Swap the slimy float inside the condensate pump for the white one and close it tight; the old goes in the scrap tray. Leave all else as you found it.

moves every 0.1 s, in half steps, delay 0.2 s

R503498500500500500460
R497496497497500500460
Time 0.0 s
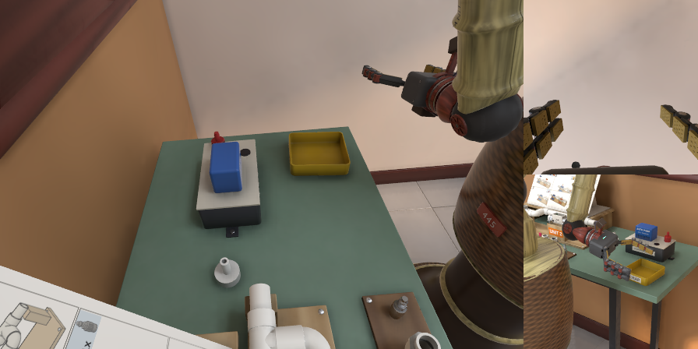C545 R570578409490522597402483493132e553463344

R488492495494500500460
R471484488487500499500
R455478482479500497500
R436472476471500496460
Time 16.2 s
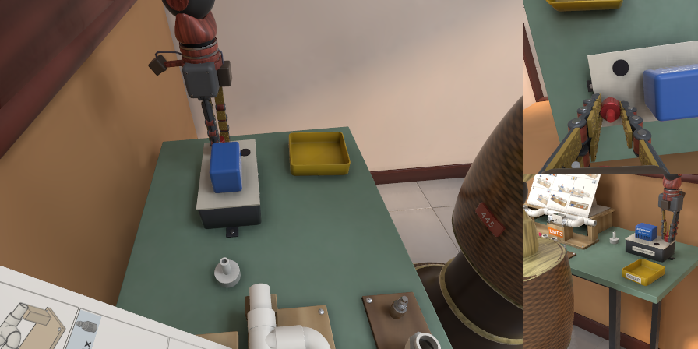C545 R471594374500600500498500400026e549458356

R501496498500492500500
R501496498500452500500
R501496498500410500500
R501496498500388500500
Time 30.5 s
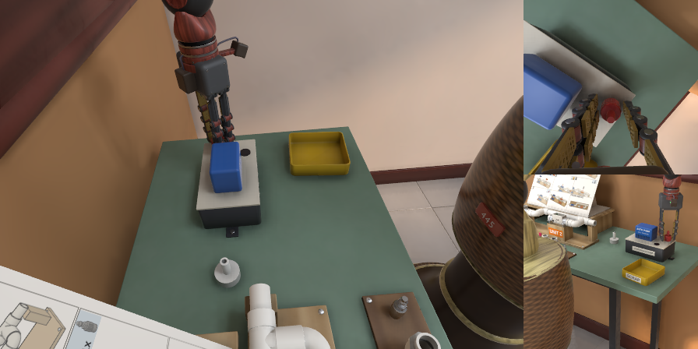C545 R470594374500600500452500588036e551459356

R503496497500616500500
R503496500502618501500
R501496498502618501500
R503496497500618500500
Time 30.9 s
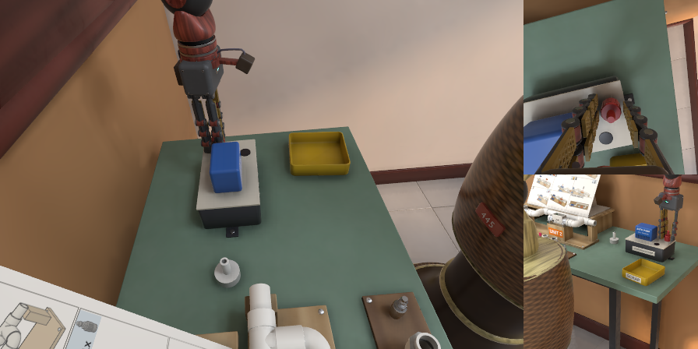C545 R470593374500600500532500595036e551459356

R503496497500618500500
R503496500500618500500
R503496500500618500500
R501496498502618501500
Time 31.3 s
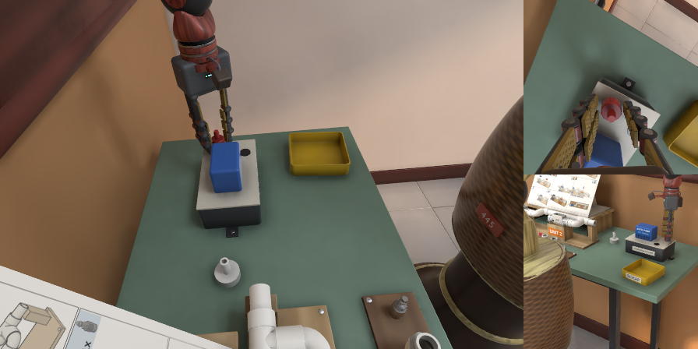C545 R470593374501600500592499539036e551460356

R503496497502618501500
R503496497500618503500
R503496500499618502500
R501496498500618500500
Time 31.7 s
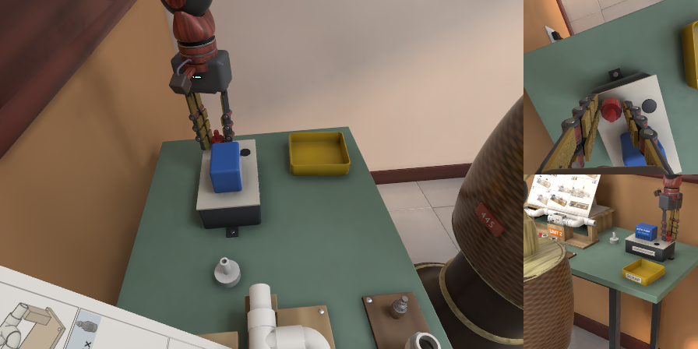C545 R470593374500600500591500458036e551459356

R501496498500618500500
R501496498502616501500
R503496500502592501500
R503494497500548500500
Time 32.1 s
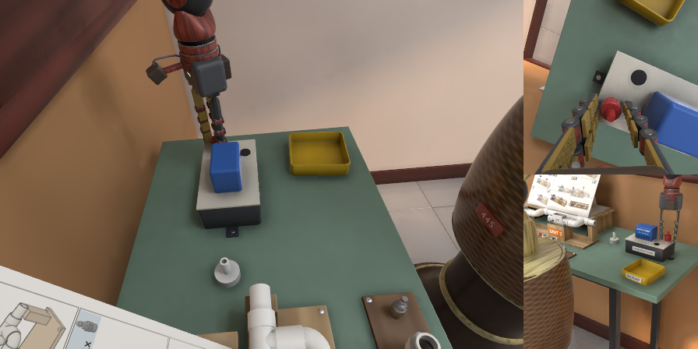C545 R470593374500600500530500405036e551460356

R503496497500514500500
R501496498
hold
R501496498500500500463
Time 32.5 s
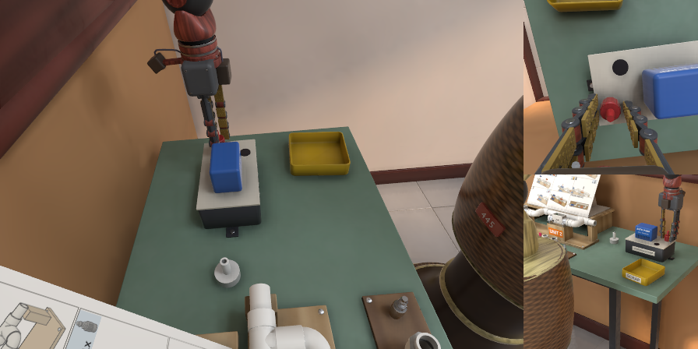C545 R470593374500600500498500400036e551460356

Re486498501
hold
hold
hold
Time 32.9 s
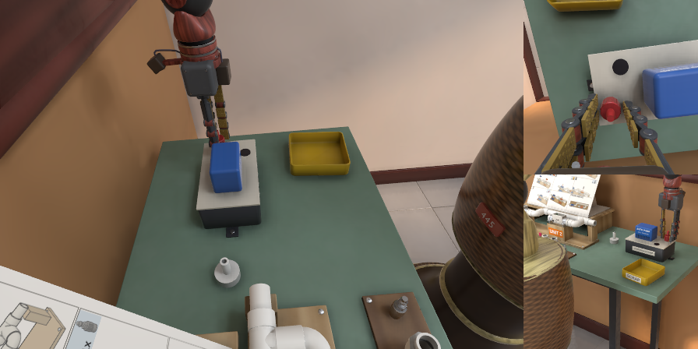C545 R470593374500600500498500400036e550459356

hold
hold
hold
hold
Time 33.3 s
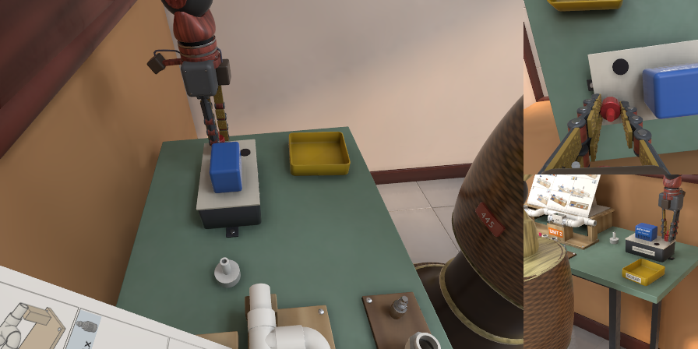C545 R470594374500600500498500400026e550459356

hold
R504494498500474500500
R504494498500430500500
R504494498500398500500
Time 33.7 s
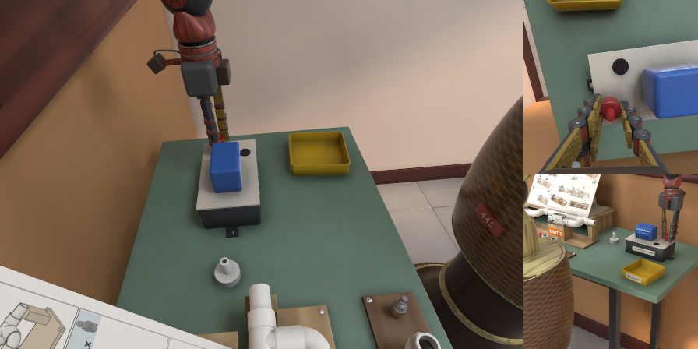C545 R470594374500600500499500400025e550459356

R503494500500384500500
R503494500500382500500
R503494500500382500500
R503494500500382500500
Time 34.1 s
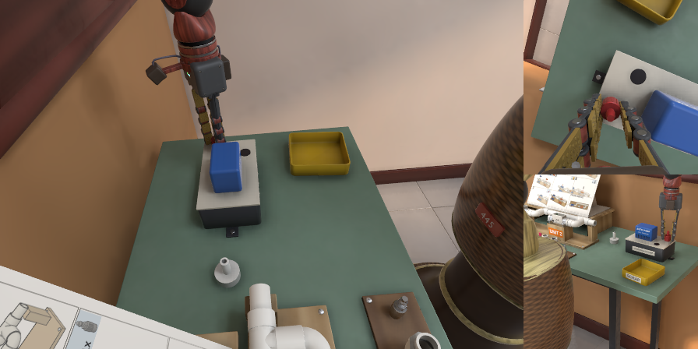C545 R470594374500600500565500424025e550459356

R502494501500382500500
R502494501500382500500
R502494501500384500500
R500494500500384500500
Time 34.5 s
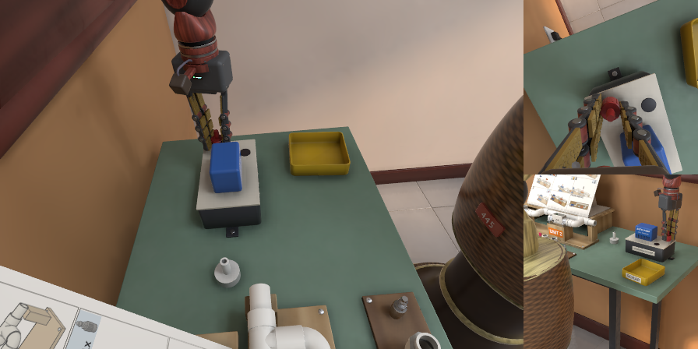C545 R471593374500600500600500497025e551459356

R500494500500382500500
R500494500500382500500
R500494500500382500500
R498494499500382500500
